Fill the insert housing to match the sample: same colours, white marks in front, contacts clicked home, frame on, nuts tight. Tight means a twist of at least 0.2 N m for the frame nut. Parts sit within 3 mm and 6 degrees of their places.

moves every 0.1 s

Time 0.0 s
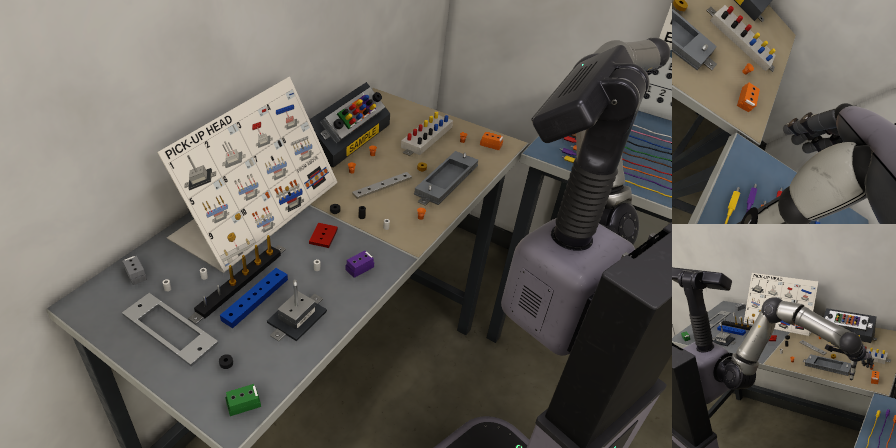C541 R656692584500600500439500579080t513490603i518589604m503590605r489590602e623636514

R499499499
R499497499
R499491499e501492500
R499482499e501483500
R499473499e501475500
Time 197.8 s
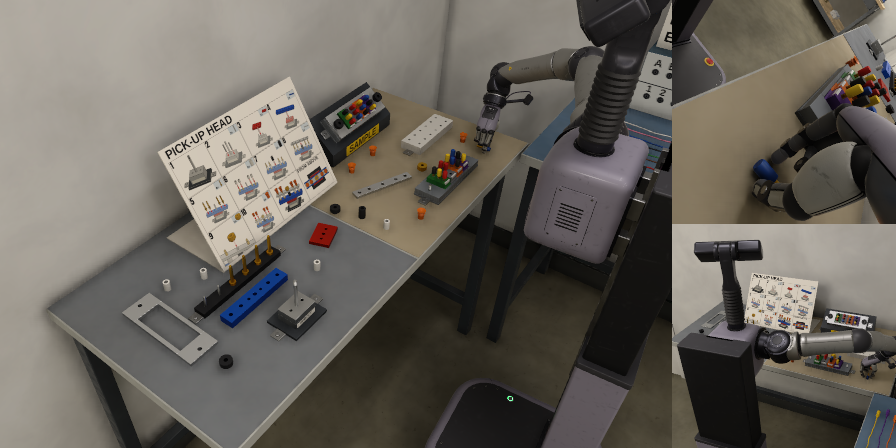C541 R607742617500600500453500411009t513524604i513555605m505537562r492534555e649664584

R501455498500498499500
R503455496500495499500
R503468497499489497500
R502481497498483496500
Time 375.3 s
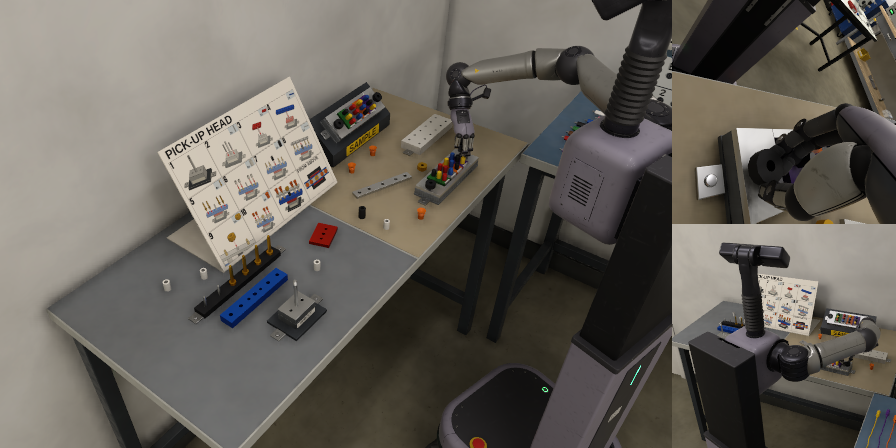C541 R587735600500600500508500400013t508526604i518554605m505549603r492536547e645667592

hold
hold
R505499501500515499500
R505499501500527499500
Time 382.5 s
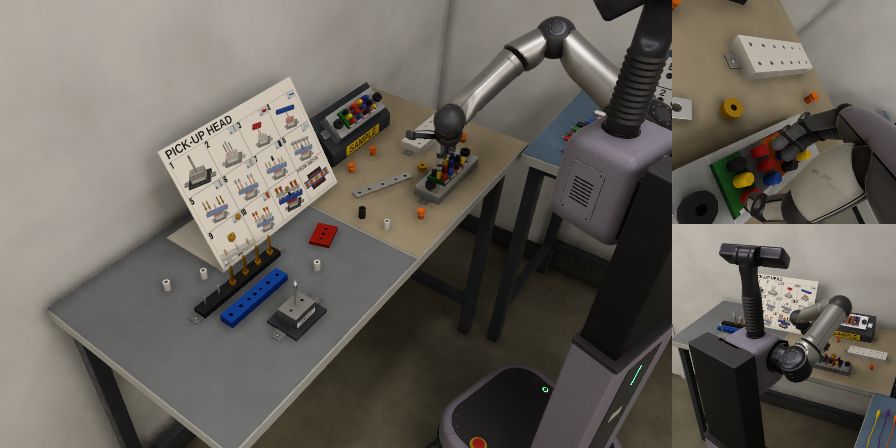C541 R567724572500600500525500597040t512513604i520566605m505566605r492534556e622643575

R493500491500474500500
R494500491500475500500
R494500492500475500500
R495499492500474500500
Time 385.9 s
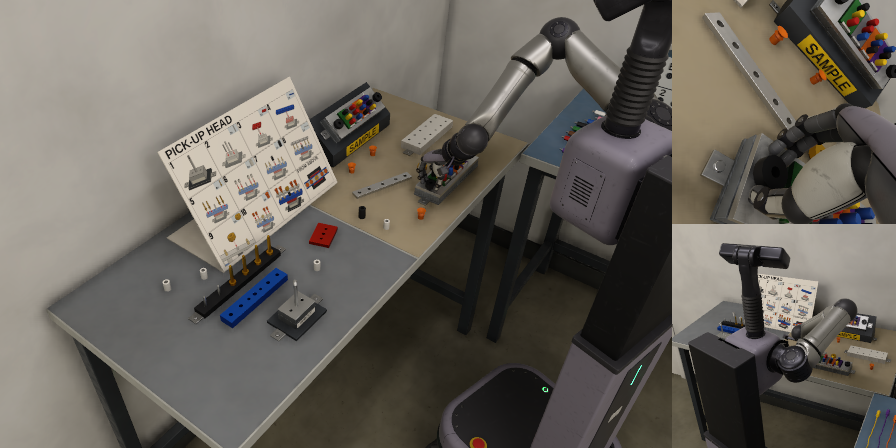C541 R561735564500600500438500579026t513519604i520559605m505558605r492534556e626645579

Rt500503500i500496500m500495500
Rt500504500i500496500m500495500
Rt500501500i500496500m500499500
Rt500499500i500496500
Rt500501500i501500500m500498499
Rt501512498i500496499m500493498r500500499
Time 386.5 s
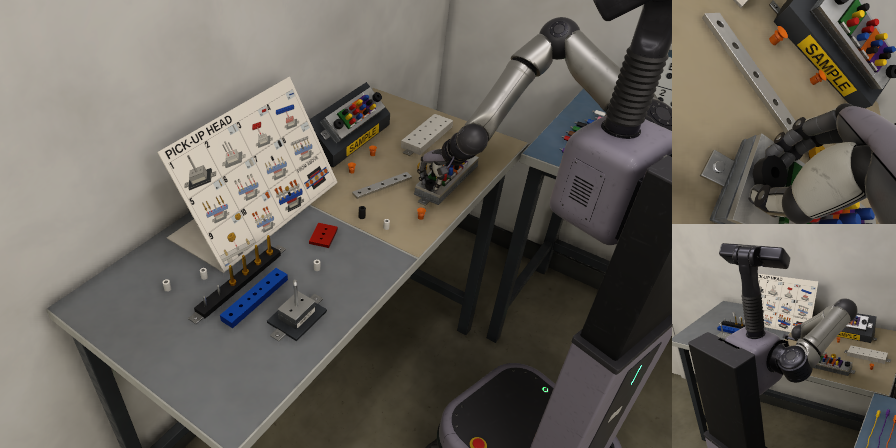C541 R561735564500600500438500579022t512520605i520554605m505555605r492534556e626645579

Rt502520495i499493498m499490497r500500497
Rt501515496i499494498m499492497
R500500499500502500500t501516495i499494498m499491496
R500500500500513500500t502517495i498493498m500490496r500500498e493506498
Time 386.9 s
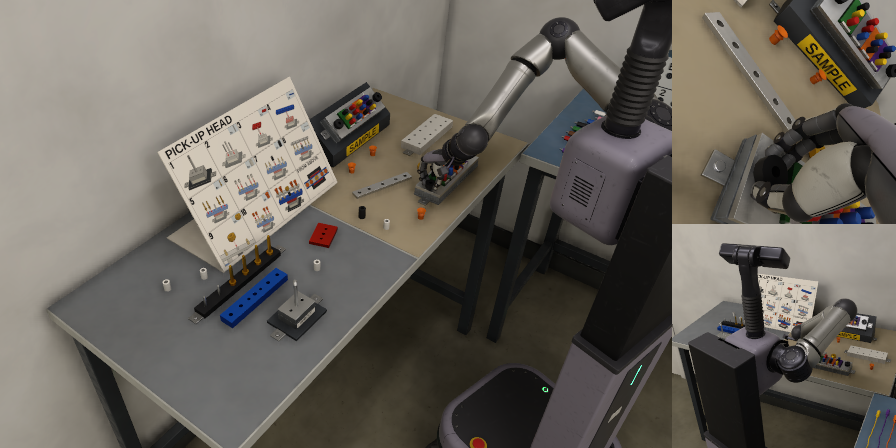C541 R561735564500600500439500579019t513522604i520553605m505554605r492534553e626645579

R500500500500526500500r500500498
R500499500500536500500t502518494r500500498
R500499499500538500500t503521493i499491497m500489496r500500498
R500499499500529500500t505523492i499490496m500489495r500500498
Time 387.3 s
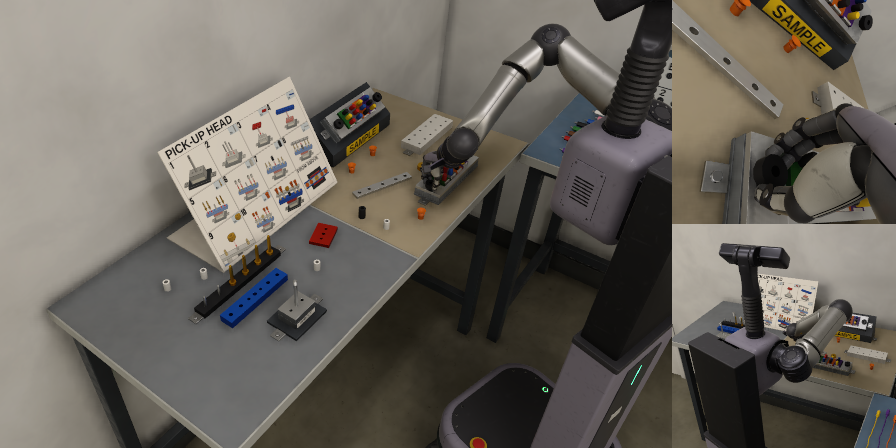C541 R561735564500600500471500596018t509523604i520553605m506553605r492534550e621648576

Rt507524491i498489496r500500498
Rm499488494r500501498
Rt510524492
hold
R500499499500501500500t511524491r500501499
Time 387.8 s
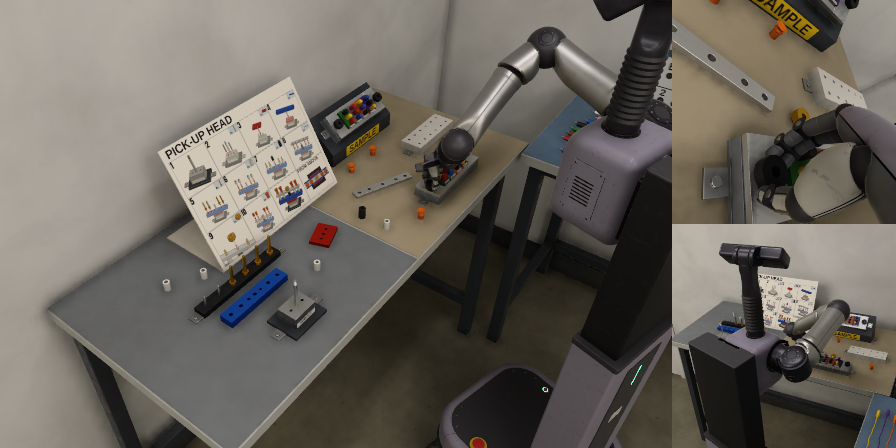C541 R561735564500600500480500598017t507523604i520553605m506553605r492535548e618649575

R500499499500507500500
R500499499500518500500t512524491
R500499499500522500500
R500499499500518500500t514524491r500501500
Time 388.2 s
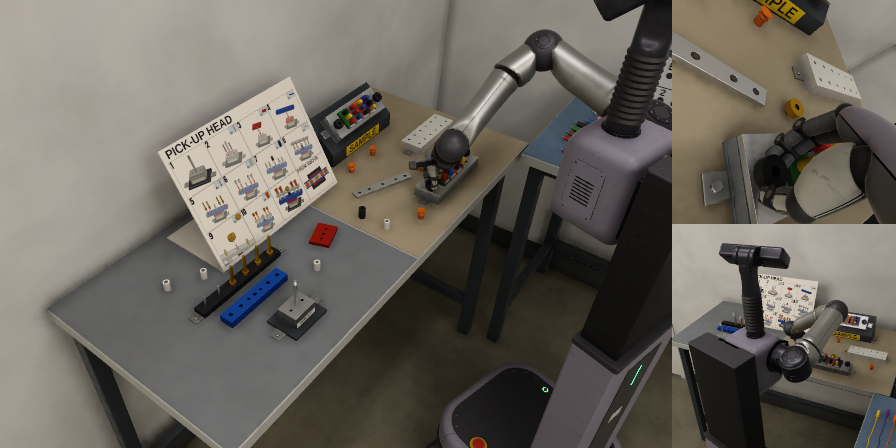C541 R561735564500600500496500600017t506524604i520553605m506554605r492536547e617650574

hold
hold
Rt517524490m498487494
hold
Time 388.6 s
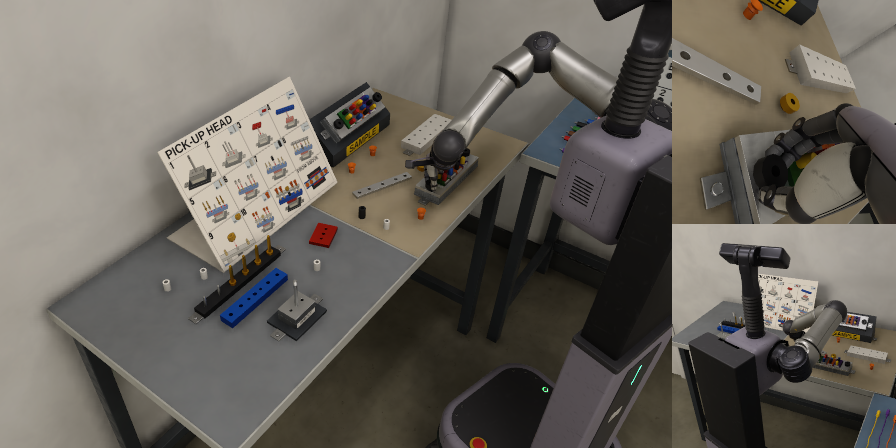C541 R561735564500600500501500600017t506524603i520553605m505554605r492536547e616651573

R499499499500503500500
R499499499500512500500t518524490i498489496
R499499499500522500500
R499499499500521500500
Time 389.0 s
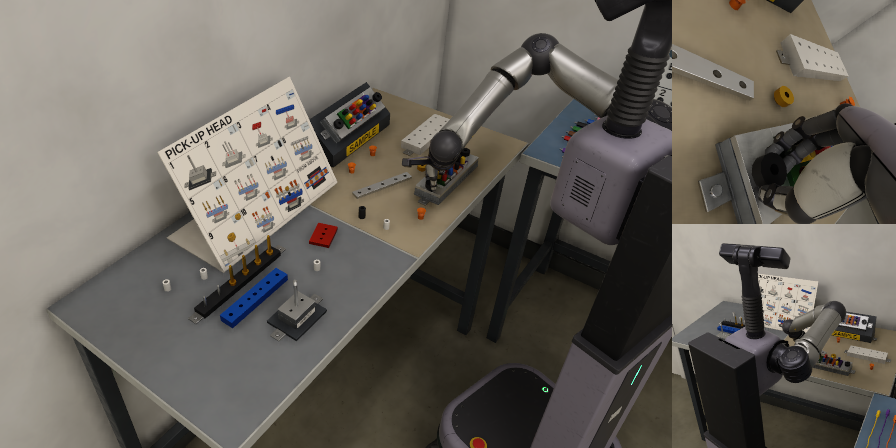C541 R562735564500600500514500599015t507524603i521554605m504551604r492536547e614652573

Ri497487495m500491496
Rt517523491i497485495m500494498
hold
hold
hold
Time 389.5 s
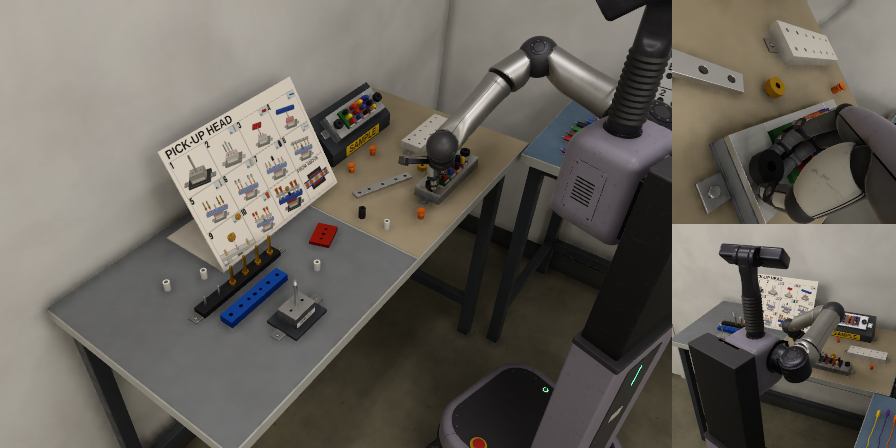C541 R563735563500600500521500598013t509525603i519554605m504548603r492536547e613653572

Rt509512497i499492498m500498499
Rt500499500i501500500m500500499
Rt500498500i500501500m500502500
R495499500t501498500i500503500m500503500
Rt502497500i499504500m500504500
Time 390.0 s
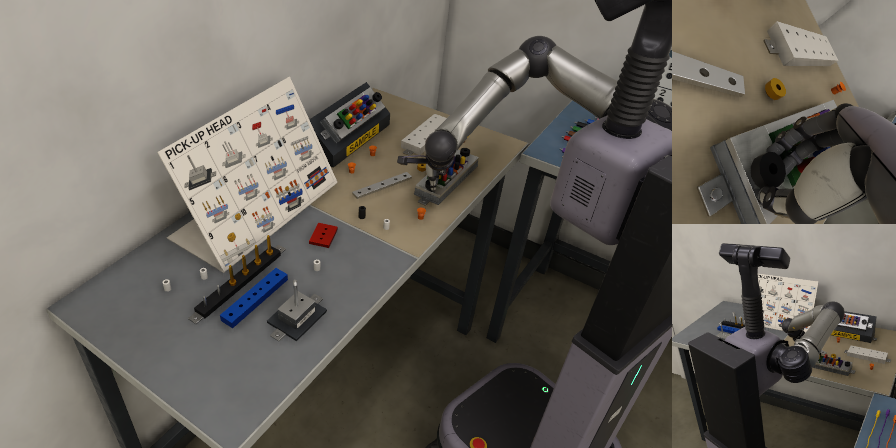C541 R562735564500600500522500598019t506522603i519556605m504551604r492536547e613653572

Rt504493501i500508500m500510501r500499502
Rt505491501i500507500m501513501r500498505
Rt504493501i501505500m501514501r500498506
Rt502497501m502512501r500499505
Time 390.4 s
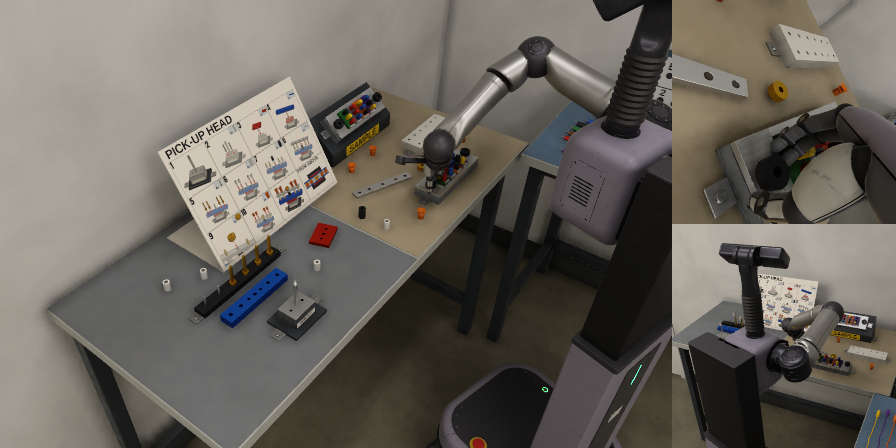C541 R561735564500600500522500598034t511515604i519564605m504560604r492535550e613653571

Rt501500500m502510501r500499503
R501492501m502509501r500500502
R501478502
R500461502r500500501
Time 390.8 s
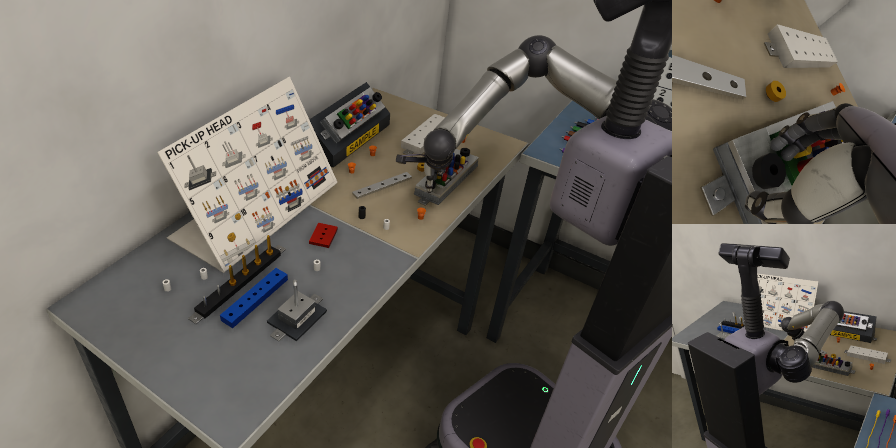C541 R561733563500600500522500598039t512514604i520565605m506567605r492534555e613652572

R500447501
R500443499m499496500
R501448499m499494500
R501461499m499494500
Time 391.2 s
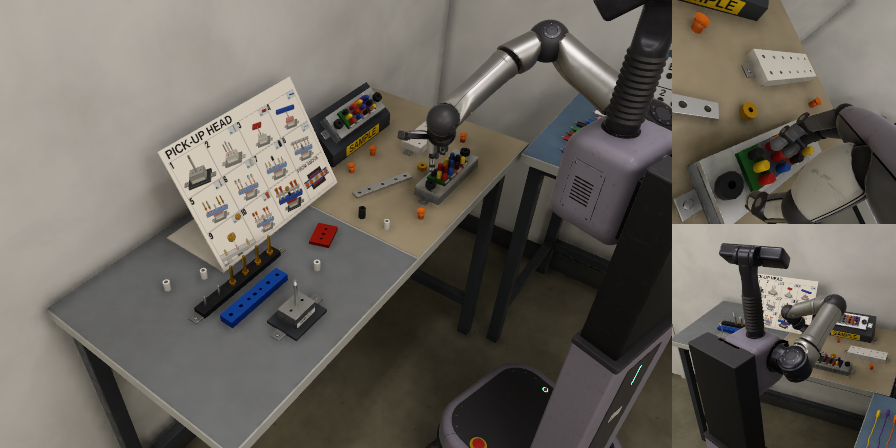C541 R561716564500600500522500598039t512514604i520565605m506568605r492534555e618642572

hold
R500490499
hold
hold
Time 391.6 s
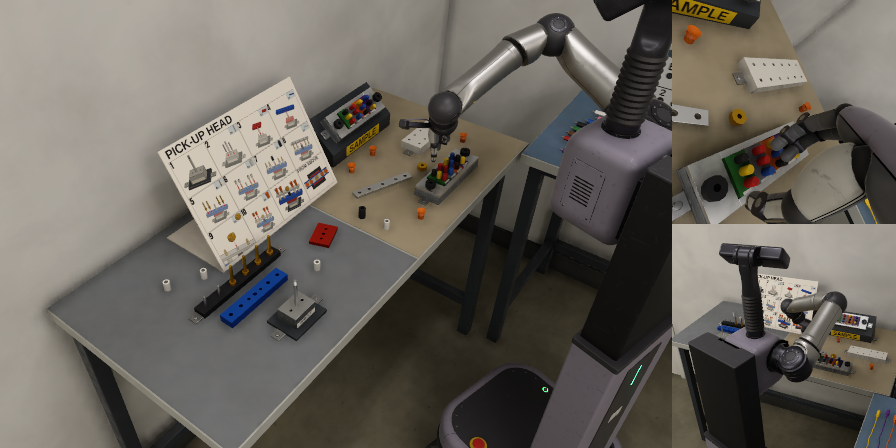C541 R561711564500600500522500598038t512514604i520565605m505565605r492534555e619640571

hold
hold
hold
hold
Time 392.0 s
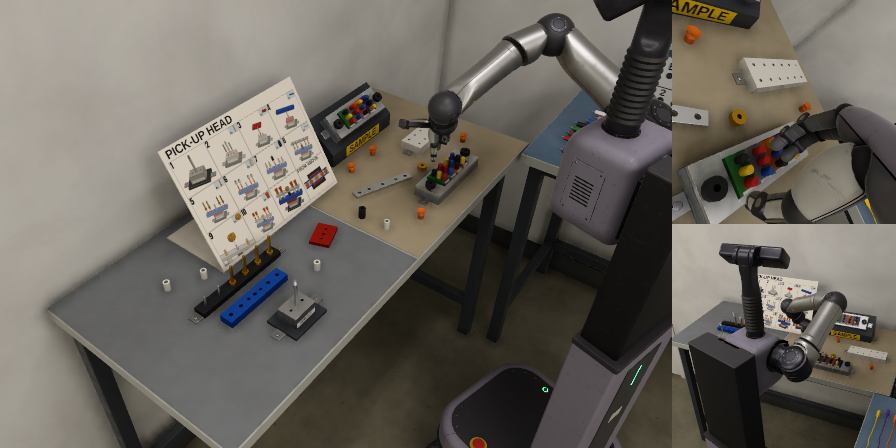C541 R561711564500600500522500598038t512514604i520565605m505565605r492534555e619640571

hold
hold
hold
hold
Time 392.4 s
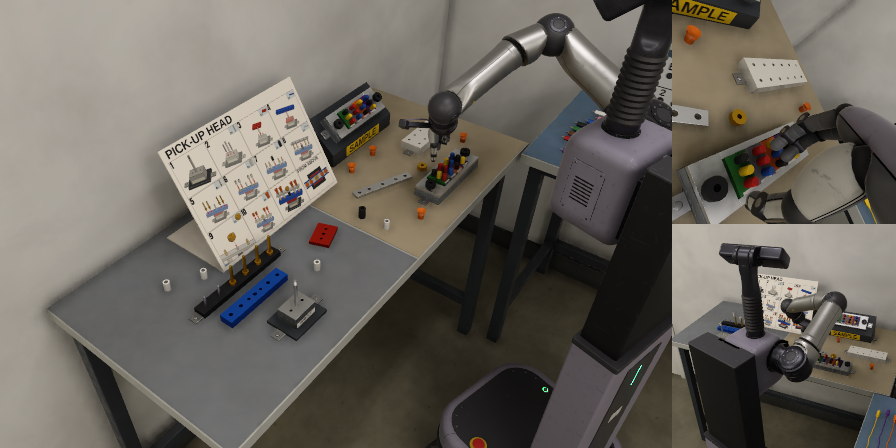C541 R561711564500600500522500598038t512514604i520565605m505565605r492534555e619640571

done
